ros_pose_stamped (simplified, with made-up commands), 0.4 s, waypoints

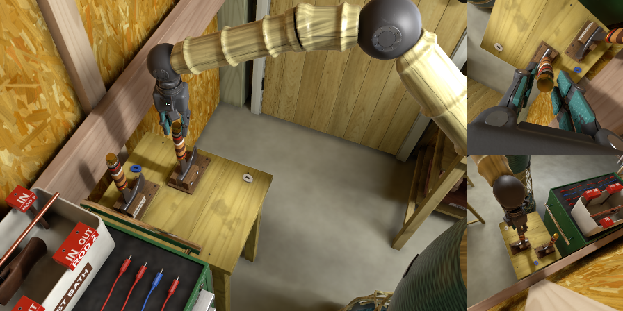R 878 62 291, 0 0 -100, 83 56 0, 35. Camera 285 525 1215, 36 -43 -82, -76 -65 0
pose: {position: {x: 0.8782, y: 0.0621, z: 0.2911}, orientation: {x: 0.469, y: 0.883, z: 0.000, w: 0.001}}
gripper: {position: 0.0353}

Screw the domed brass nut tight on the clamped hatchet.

pose: {position: {x: 0.8788, y: 0.0619, z: 0.2910}, orientation: {x: 0.038, y: 0.999, z: 0.000, w: 0.002}}
